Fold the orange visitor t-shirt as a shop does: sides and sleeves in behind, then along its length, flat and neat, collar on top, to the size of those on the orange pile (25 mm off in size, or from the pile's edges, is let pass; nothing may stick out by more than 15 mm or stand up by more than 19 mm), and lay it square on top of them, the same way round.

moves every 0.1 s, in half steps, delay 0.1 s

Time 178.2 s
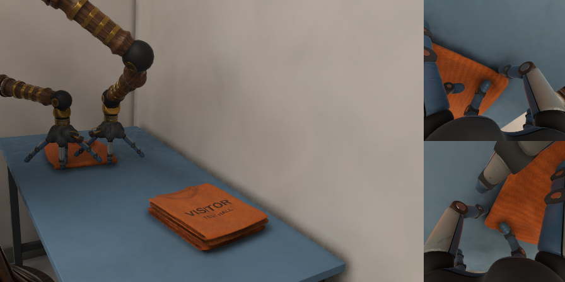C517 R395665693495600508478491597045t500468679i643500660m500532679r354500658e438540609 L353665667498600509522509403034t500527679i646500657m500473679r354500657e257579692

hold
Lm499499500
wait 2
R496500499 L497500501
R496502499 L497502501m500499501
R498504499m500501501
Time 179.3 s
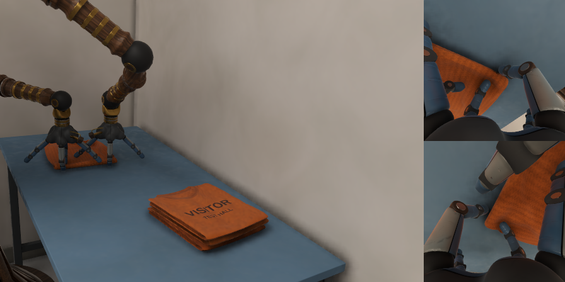C517 R395667694495600508478491597044t500468679i643500660m500531679r354500658e437540609 L353666667498600509522509403034t500527679i646500657m500474679r354500657e256579692

hold
Rm500503501
Lm499498501
L497504501
R498504499m500504501
Rm500504502 Lm499498502
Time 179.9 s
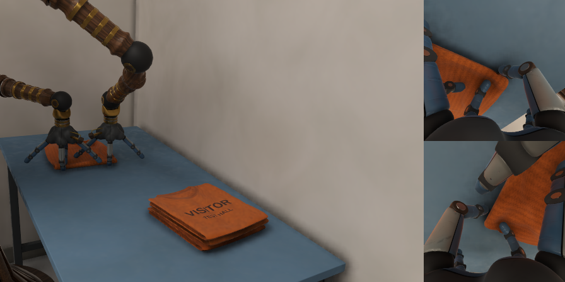C517 R395667694495600509478490597044t500468679i643500660m500531678r354500658e437541609 L353666667498600509522509403033t500527679i646500657m500474678r354500657e257579692

Lm499497502
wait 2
Ri503500498 Lm499498502
Rt500504500m500498501 L496502499t500496500m500504501
Rm500497501
Rt500504500m500497501 Lt500496500m500505500
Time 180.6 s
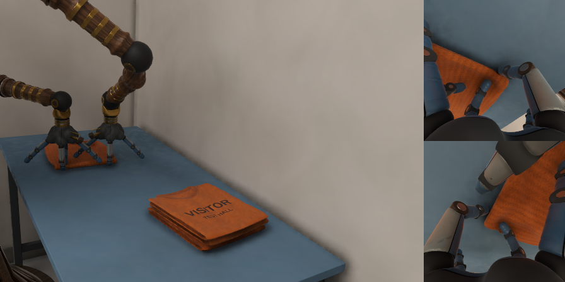C517 R395667694495600509478490597040t500470679i645500658m500530678r354500658e437541609 L353666667498600509522509403029t500525679i646500657m500476679r354500657e257579692

Rt500504500m500497501 Lt500496500m500499500
Rt500504500m500502501 L499502497t500496500
Rt500505500 Lt500495500
Rt500505500 Lt500495500
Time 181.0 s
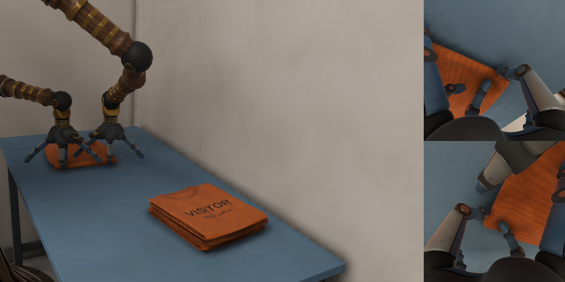C517 R395667694495599509478490597034t500475679i646500657m500528678r354500658e437541609 L353666667498600509522509403024t500520679i646500657m500477678r354500657e257579692

Rt500505500 Lt500495500
Rt500505500 Lt500495500
Rt500505500 Lt500495500
Rt500505500 Lt500495500
